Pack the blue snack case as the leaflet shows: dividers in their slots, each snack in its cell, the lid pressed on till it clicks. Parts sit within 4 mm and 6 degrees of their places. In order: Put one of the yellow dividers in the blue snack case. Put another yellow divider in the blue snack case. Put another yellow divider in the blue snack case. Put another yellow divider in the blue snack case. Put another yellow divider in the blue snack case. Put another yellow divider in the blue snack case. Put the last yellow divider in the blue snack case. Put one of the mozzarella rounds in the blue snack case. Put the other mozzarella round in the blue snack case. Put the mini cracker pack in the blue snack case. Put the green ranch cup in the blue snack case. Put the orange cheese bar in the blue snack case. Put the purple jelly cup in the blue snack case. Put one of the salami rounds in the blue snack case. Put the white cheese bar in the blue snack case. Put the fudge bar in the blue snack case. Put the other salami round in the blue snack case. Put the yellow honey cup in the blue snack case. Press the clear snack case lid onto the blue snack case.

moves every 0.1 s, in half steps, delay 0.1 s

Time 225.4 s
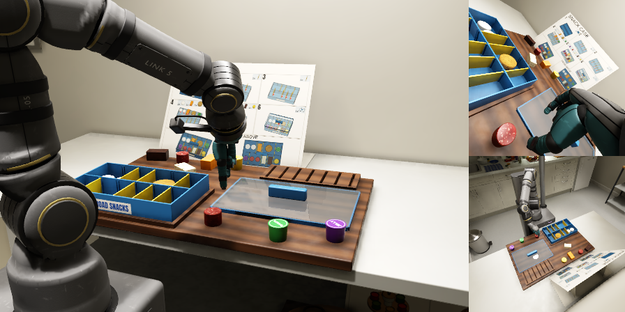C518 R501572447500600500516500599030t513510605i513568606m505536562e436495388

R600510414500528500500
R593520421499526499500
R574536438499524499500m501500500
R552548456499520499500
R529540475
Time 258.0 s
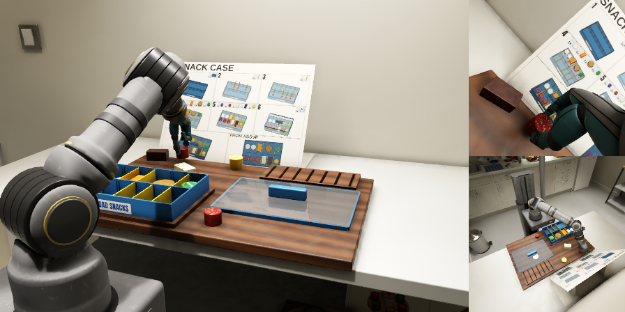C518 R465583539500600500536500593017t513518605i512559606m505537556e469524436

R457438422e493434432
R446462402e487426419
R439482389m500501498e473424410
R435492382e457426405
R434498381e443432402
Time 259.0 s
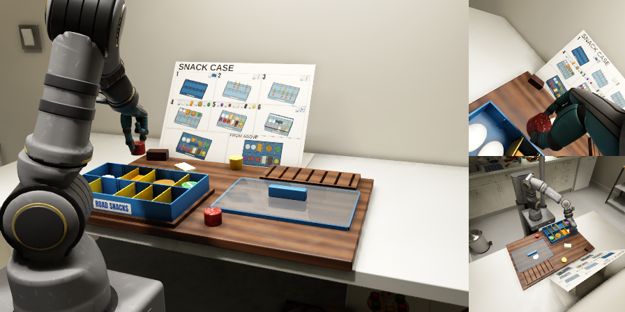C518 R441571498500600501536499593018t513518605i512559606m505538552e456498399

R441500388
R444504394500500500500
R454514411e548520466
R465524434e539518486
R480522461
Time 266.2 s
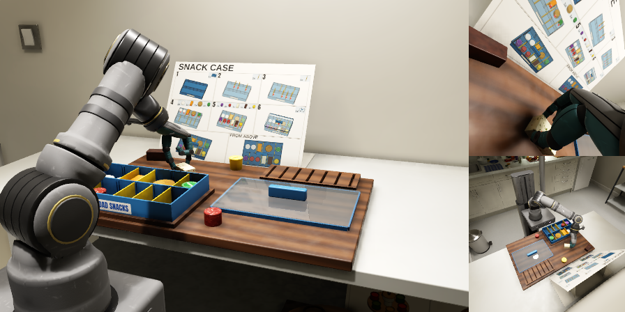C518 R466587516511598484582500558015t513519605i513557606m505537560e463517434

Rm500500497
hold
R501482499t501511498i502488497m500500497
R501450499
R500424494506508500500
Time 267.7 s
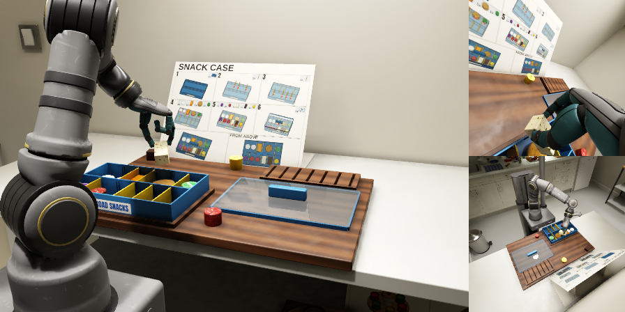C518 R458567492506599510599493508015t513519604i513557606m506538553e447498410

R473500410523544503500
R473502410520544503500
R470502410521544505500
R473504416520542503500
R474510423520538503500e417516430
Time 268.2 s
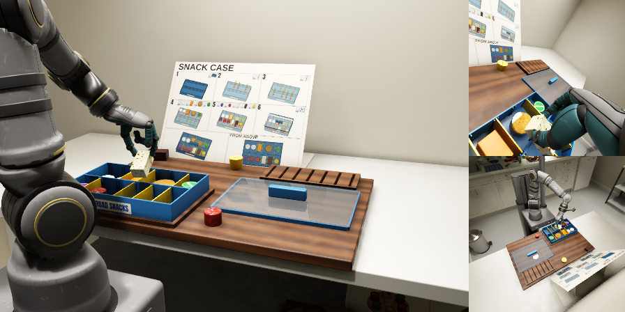C518 R452567475508597523598496479015t513519604i513557606m506538553e431495396

R482512443514530503500e442516450
R490510466e467510471
hold
R500502497500502500500
R503500500
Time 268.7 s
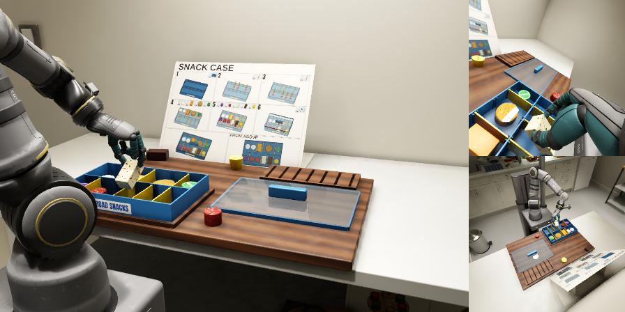C518 R449569466511595529593500464015t513519604i513557606m506538553e419498386

hold
R503502500
R501516501
R501532501
R501546501500498500500
R503550500
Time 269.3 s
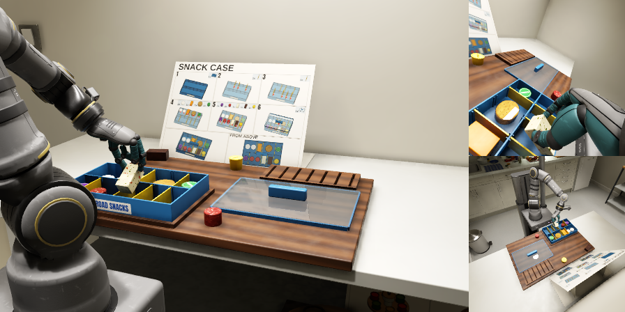C518 R449572466512595529593500464015t513519604i513557606m506538553e420498387

R503548500500498500500
R503540500
R503526500
hold
hold
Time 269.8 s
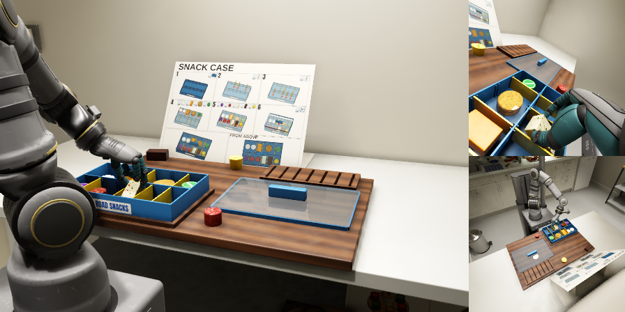C518 R449581466512595529594499465015t513519604i513557606m506538553e424496393

R501500501
hold
Rt500511498
Rt500506499i501494499
Rt501500500i500499500
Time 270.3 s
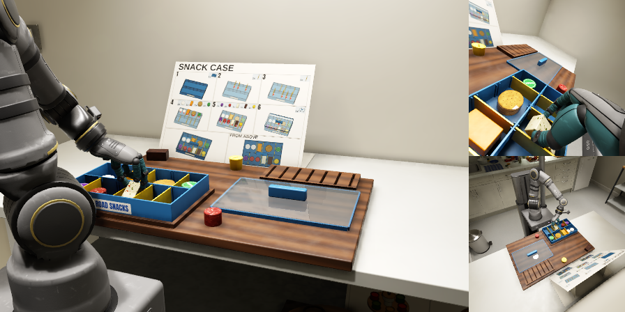C518 R449581466512595529594499465015t512519604i513557606m506538553e424496393

R501498501t500499500i500501500
Rt500498500i500501500
Rt500497500i500502500
Rt500497500i500502500
Rt500495500i500506500m500499504
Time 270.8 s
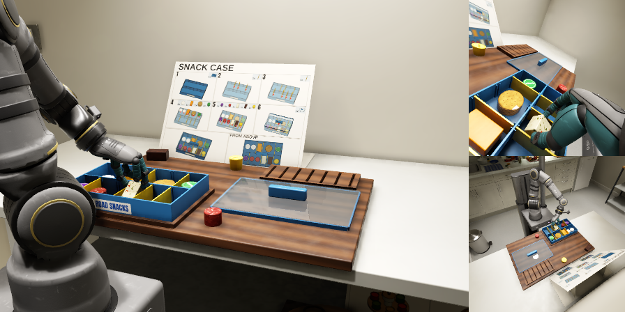C518 R449580466512595529594499465019t512517604i512560606m506538553e424496393

Rt500497500i500505499m500500505
Rt500499500m500500506
R501498501500498500500i500501500m500500505
R501482510496488498500m500500504
R501464521493476496500t500498500i500502500m500499503
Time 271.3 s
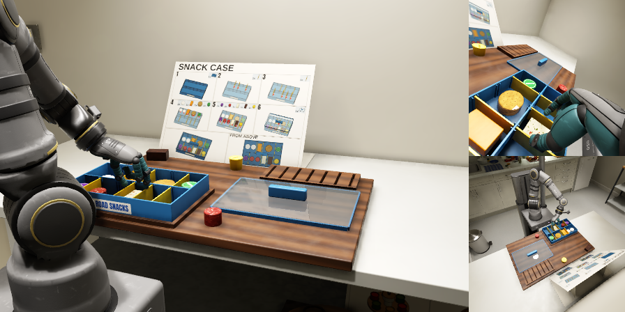C518 R449580467512595529594499465024t512514604i512565605m506537560e424496393

R499456540489466494500
R497462555489460494500
R497476566487458493500
R495486573487456493500
R495492576487456493500
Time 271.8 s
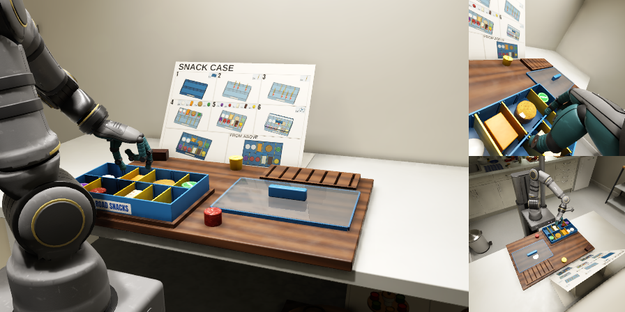C518 R448573477509597523600492494026t512512604i512567605m506536562e430496396

R496496578489456494500m500500501
R495498579490456493500
R494500578490456493500
R494500578490456493500
R495500576489456494500
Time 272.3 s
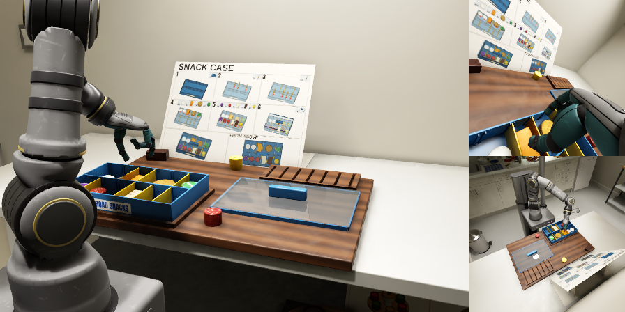C518 R447572493507598517596488526027t512512604i512567605m506536563e448498410

R495500576489456494500
R495500576487456493500
R494500575489456491500
R492500576490456493500
R492500576489456494500
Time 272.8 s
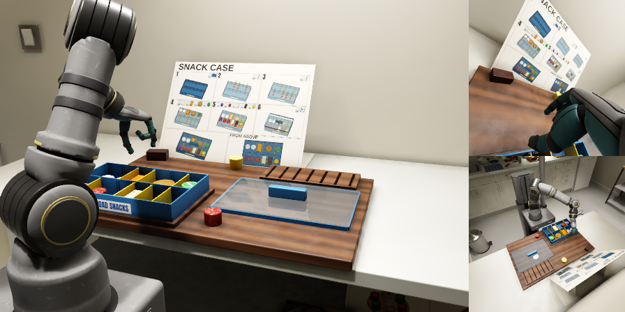C518 R445573509508599510582487556027t512512604i512567605m506536563e455504421

R495500576489456494500e526538547
R495500576487456493500e524540549
R495500576489456494500e518542549
R492498576489456494500e511542547
R494500575490456493500e507546548
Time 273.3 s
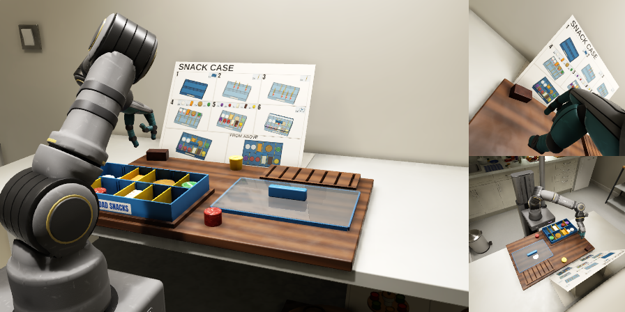C518 R444573524511599504562490578027t512512604i512567605m506536563e459511430

R494502575490456493500
R494504575490456493500
R494508575489456494500
R494516572489456494500
R494530561489458494500
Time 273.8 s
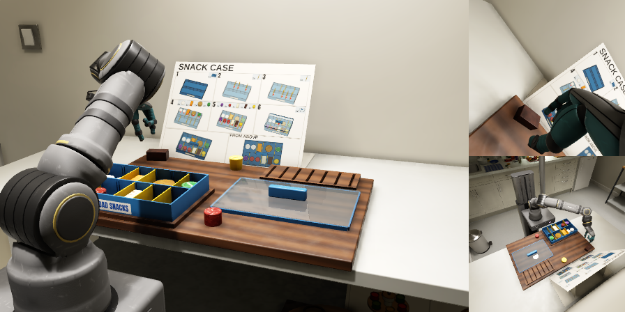C518 R442574539515599500534495594027t512512604i512567605m506536563e459522440

R494540547490460493500
R496534528493472496500
R501518513497484497500
hold
hold
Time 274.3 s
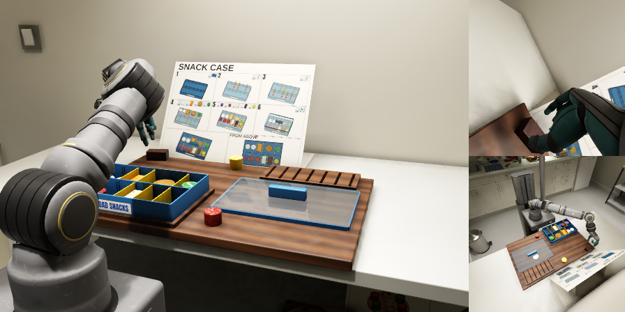C518 R442580547519598497513500599027t512512604i512567605m506536563e457531448

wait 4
R500498497
hold
hold
hold
R500514500
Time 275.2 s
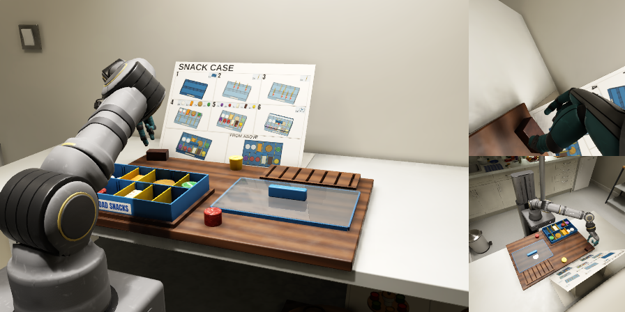C518 R441580547519598498513500599027t512512604i512567605m506536563e458531447

R501530501t500503500i500497500
R503540500t500505500i500495500
R501540499
R501528499t500505500i500495500
R501514499t500504500i500495500
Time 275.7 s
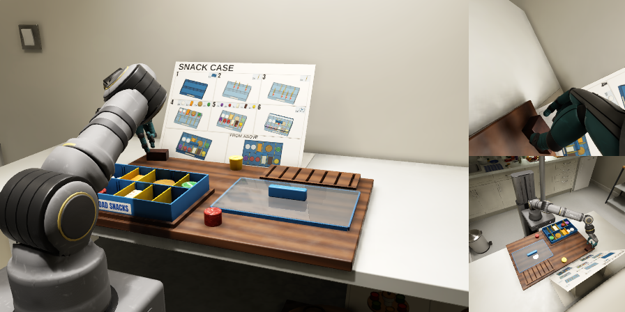C518 R441586547519598498513500599020t512517605i512562605m506536563e458532448

Rt500504500i500495500
Rt500504500i500495500
Rt500501500i500498500
Rt501505499i501495499m500500499
Rt501509498i502491498m500500497
Rt501511497i502489497
Rt501512497i502488497m500500497
Ri501489497m500500497
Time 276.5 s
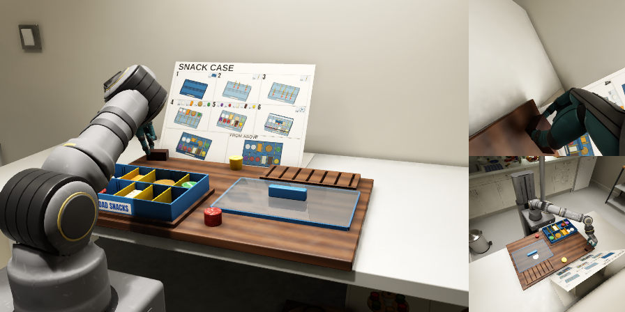C518 R442587547519598498513500599014t513520604i513557605m506536560e458532448

R500482500
R500454500m500500497e500494497
R502428496501506501500
R505416490506518503500
R508422476508530506500m500500497
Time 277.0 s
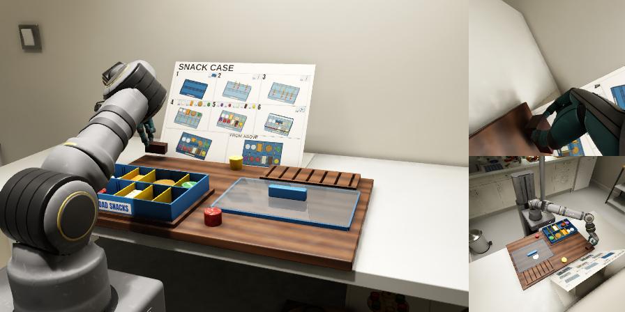C518 R441580547519598498514500599013t513521604i513557605m506536556e458531448

R511432459511540506500
R514450442513544507500
R516466430513546507500
R518478423513544507500t501510498m500501499
R519488421513544507500e510448441
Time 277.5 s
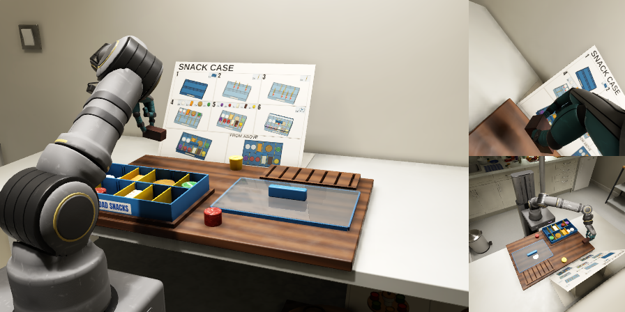C518 R444568535513599502545492589013t513521604i513557605m506537553e459517437

R521494420513544507500
R519498418510546507500
R518498420510546507500
R518498420511544509500
R518498420513544507500
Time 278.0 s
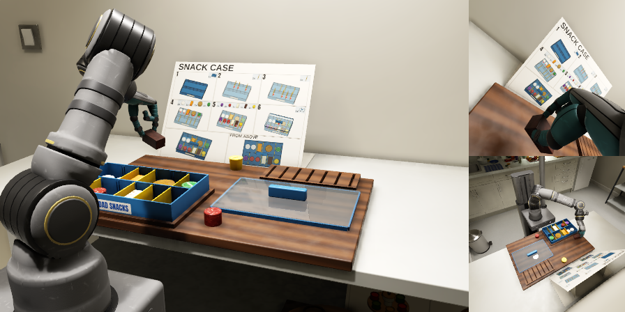C518 R447567519509599508571488569014t513521604i513557605m506537553e458507425

R518498420513544507500
R516498418510546507500e475466444
R518498420510546507500e470468445
R518498420511544509500e462470442
R518498420511544509500
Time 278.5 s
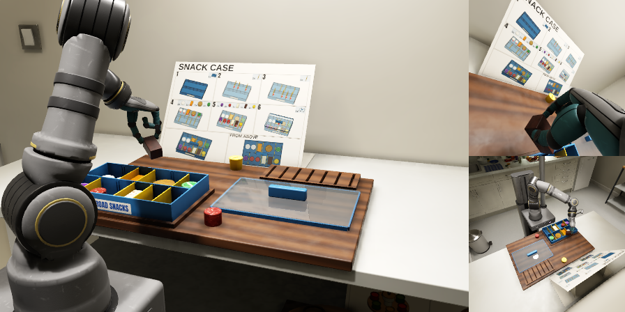C518 R451567502507599515590487541014t513521604i513557605m506537553e452500412

R518498420511544509500
R516498418510544507500
R516500418510546507500
R518500420510546507500
R516500421513546507500
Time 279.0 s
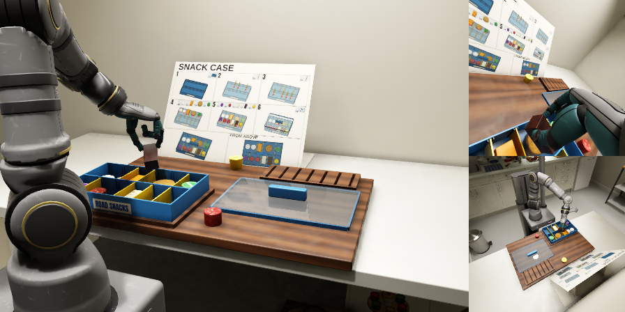C518 R454567485508598521599490509014t513521604i513557605m506537553e429496397

R516498421513544507500
R516498421513544507500
R516498421513544507500
R518502426511542509500
R516510433510540507500e474514464
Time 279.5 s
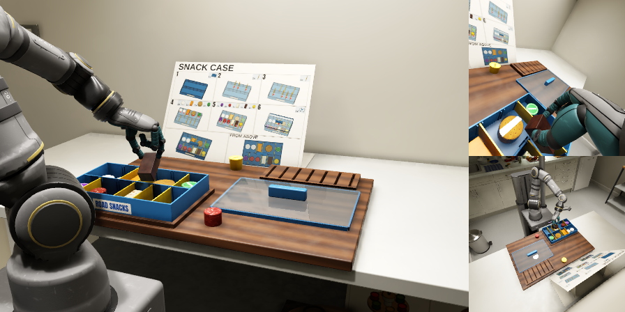C518 R458567469510596528597497477014t513521604i513557605m506537553e414500386

R513512449507530504500e488508476
R508510471503518503500
R505504487
hold
hold
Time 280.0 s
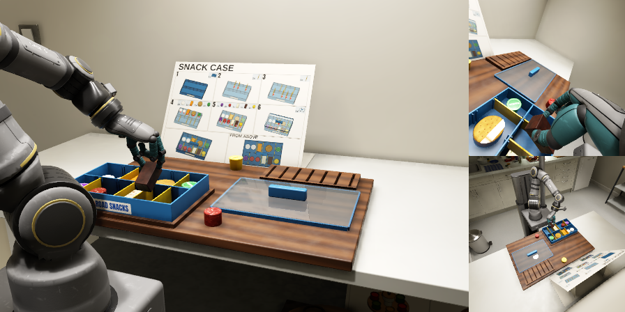C518 R459568462511595529593500464014t513521604i513557605m506537553e412501383

hold
hold
hold
R503500503
R503502503
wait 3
R503516500
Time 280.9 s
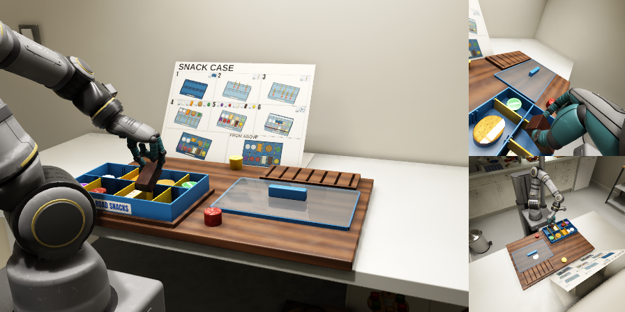C518 R459569462511595529593500464014t513521604i513557605m506537553e413501383

R501532501
R501546501
R501550501
R501546501499500501500
R501540501
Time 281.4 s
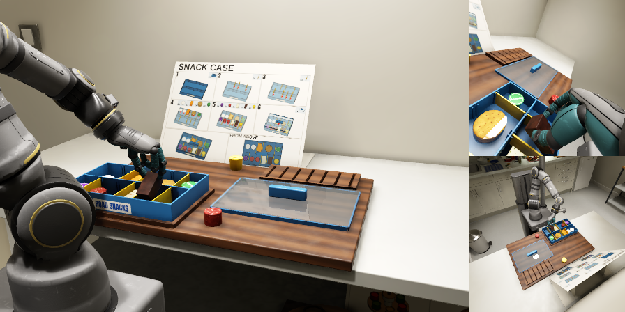C518 R459575462512595529593500464014t513521604i513557605m506537553e414500386

R500526500
hold
hold
R503500500
hold
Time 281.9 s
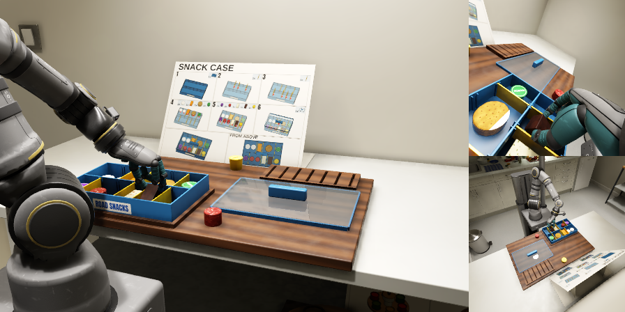C518 R459581462511595528593500464014t513521604i513557605m506537553e415499389

hold
Rt500505499i501494499
Rt500501500i500500501
R501498501t500499500i500501500
Rt500498500i500501500
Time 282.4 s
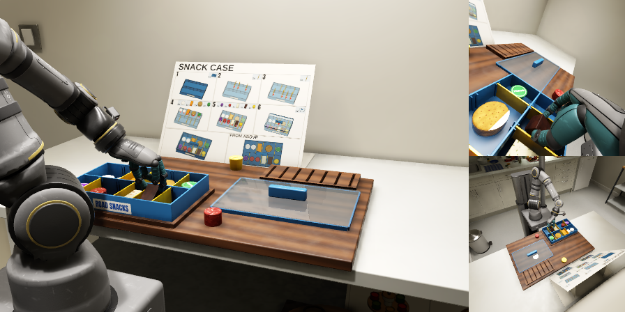C518 R459581462511595528593500464015t513520604i513559606m506537553e415499389

Rt500498500i500501499
Rt500497500i500502500
R503500500t500496500i500504500
Rt500497500m500500501
Rm500499505
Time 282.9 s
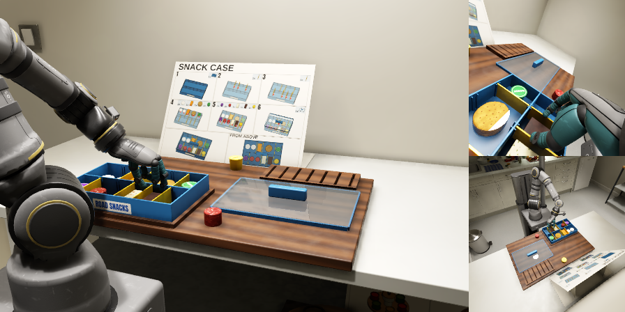C518 R459580462511595528593500464020t513516604i513561605m506537553e415499389

R503486500m500500505
R501460501i500501500m500500505
R501432501m500500505
R501410501
R501400501m499500503e493508463
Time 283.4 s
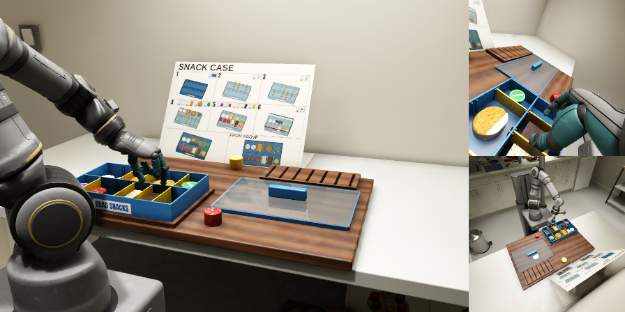C518 R459573462511595528593500464023t513515604i513564605m506537560e413500384

R501394501e498506469
R503396500e502504476
R503402500m500500501
R503420500
R501450501
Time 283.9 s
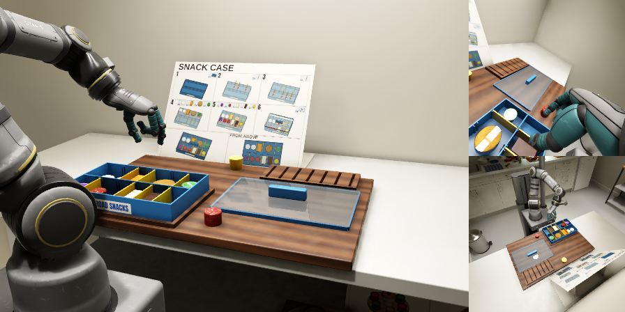C518 R459554462511595529593500464023t513515604i513564605m505537562e413501380

hold
hold
hold
hold
R503504500
R503514500e499514499
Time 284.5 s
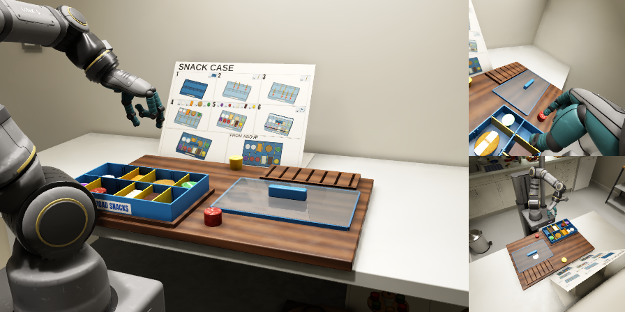C518 R459548462511595528593500464023t513515604i513564605m505537563e413501379

R503530500e499530499
R501548501e500546500
R501562501e500552500
R501564501e500554500
R503558500e500554500
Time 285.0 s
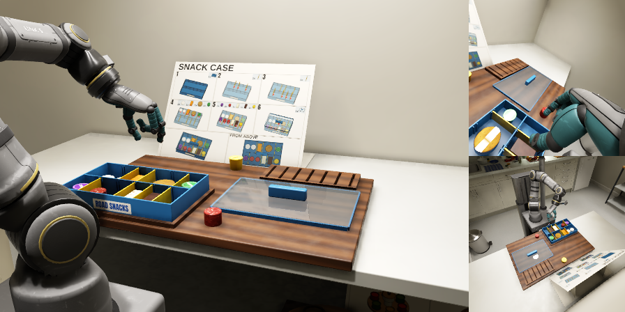C518 R459556462511595528593500464023t513515604i513564605m505537563e413508379

R503554500e500554500
R503552500e500554500
R501554501e500554500
R501552501e500554500
R501544501e500554500
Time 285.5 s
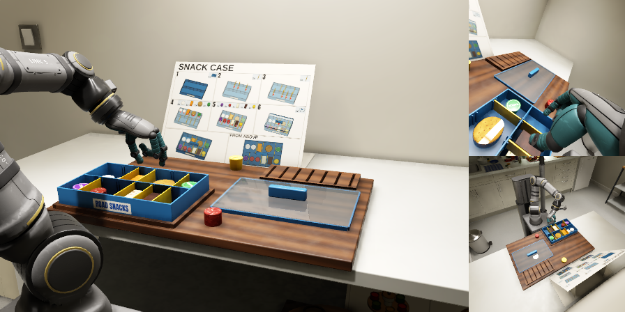C518 R459568462511595528593500464023t513515604i513564605m505537563e413519379

R501528501e500542500
hold
hold
R503502500
hold
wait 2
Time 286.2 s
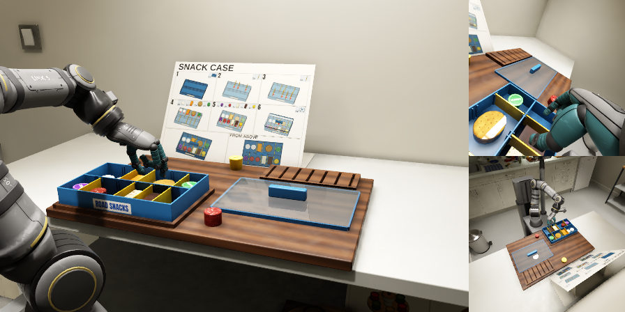C518 R459573462511595528593500464023t513515604i513564605m505537563e413526379

Re507498499
Re528490495
Re548484493
Re562480493
Re564482495
Re561486497
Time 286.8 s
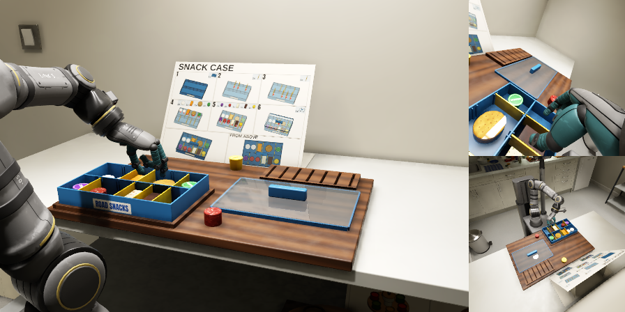C518 R459572462511595528593500464023t513515604i513564605m505537563e422524378

Re557490499
Re554492501
Re549492503
Re548494504
Re545496504
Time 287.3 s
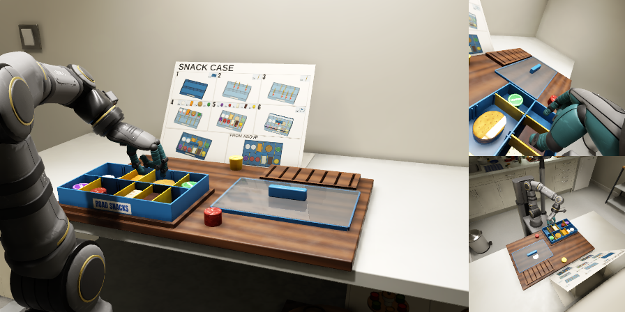C518 R459572462511595529593500464023t513515604i513564605m505537563e431522378

Re545498504
Re544498505
Rt500499500i500501500e544500505
R509496497497488497500t500495500i500504500
R517488495494474497500i500504500
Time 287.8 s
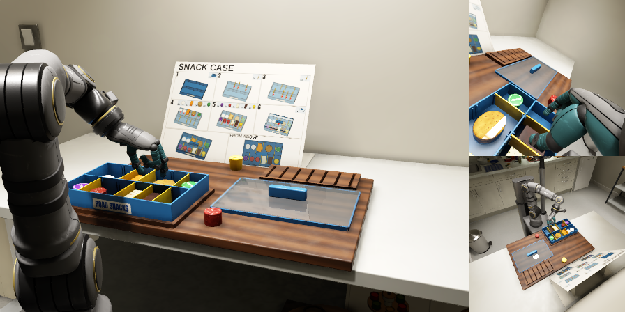C518 R459573462511595528594500465025t513514604i513565605m505537563e442522379

R527486491492464497500e527512458
R534488487492458497500
R537494484490456495500
R537498484490456495500
R537500484490456495500
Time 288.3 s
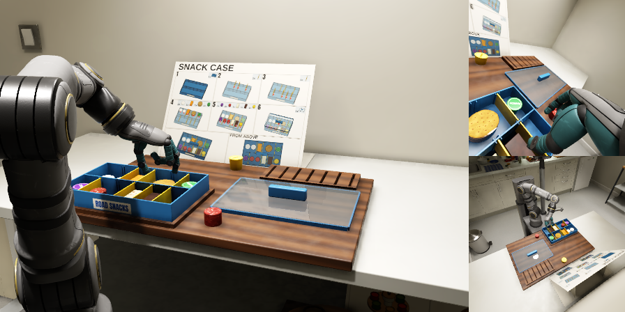C518 R465571459506597525600496494030t513510604i513568605m505537563e447525369

R537500484492456497500
R537500484492456497500
R537502484492456497500
R537502484490456495500e532534456
R537502484490456495500e544538459
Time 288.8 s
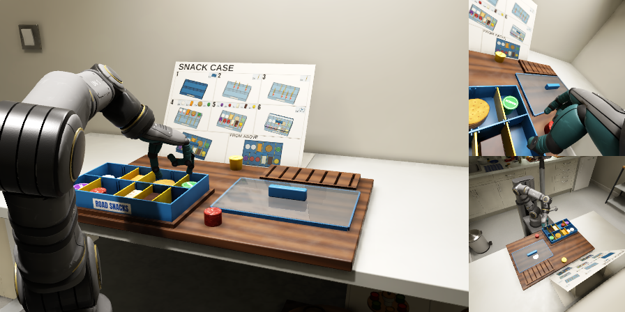C518 R473571455501598519596494526030t513510604i513568605m505537563e453531359

R537504484490456495500e548542463
R536506485492456497500e543542464
R536506485492456497500e541542467
R536506485492456497500e536542471
R536508485490456495500e536544474
